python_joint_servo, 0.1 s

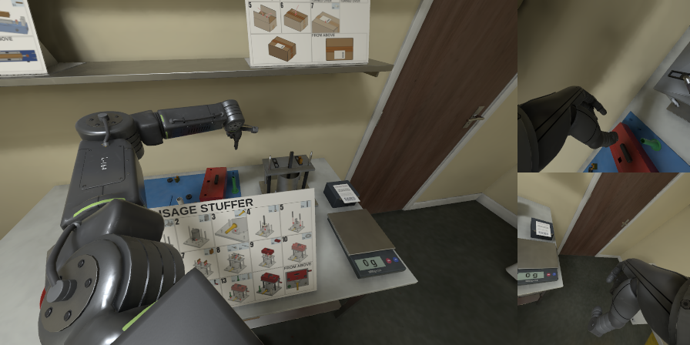R joints 128 67 -109 117 83 -74 51, 494 -268 436, -1 0 -100, 100 0 -1, 29, tips 13 10 91, 13 68 91, 6 36 62, -8 34 55, -18 33 50. L joints 116 76 -121 92 55 -67 63, 538 535 315, -1 15 -99, -77 -63 -9, 21, tips 13 -16 105, 13 -63 105, 6 -36 62, -8 -34 56, -18 -33 50. Torso joints 820. Base. Head 41 40. Camera 117 57 699, 58 49 -65, 65 -76 0
right.servo_j([2.241, 1.171, -1.904, 2.050, 1.440, -1.297, 0.895])
right.gripper.move(0.029)
right.move_thumb(0.013, 0.010, 0.091)
right.move_index(0.013, 0.068, 0.091)
right.move_middle(0.006, 0.036, 0.062)
right.move_ring(-0.008, 0.034, 0.055)
right.move_little(-0.018, 0.033, 0.050)
left.servo_j([2.024, 1.319, -2.109, 1.611, 0.967, -1.176, 1.095])
left.gripper.move(0.021)
left.move_thumb(0.013, -0.016, 0.105)
left.move_index(0.013, -0.063, 0.105)
left.move_middle(0.006, -0.036, 0.062)
left.move_ring(-0.008, -0.034, 0.056)
left.move_little(-0.018, -0.033, 0.050)
torso.move(0.820)
base.move(0.000, 0.000, 0.000)
head.move(0.707, 0.706)

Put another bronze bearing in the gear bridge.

right.servo_j([2.236, 1.167, -1.906, 2.041, 1.440, -1.291, 0.890])
right.move_thumb(0.013, 0.010, 0.090)
right.move_little(-0.018, 0.033, 0.049)
left.servo_j([2.019, 1.310, -2.110, 1.603, 0.970, -1.173, 1.097])
left.move_middle(0.006, -0.036, 0.061)
left.move_little(-0.018, -0.033, 0.049)
base.move(-0.035, 0.030, -0.020)
head.move(0.705, 0.706)
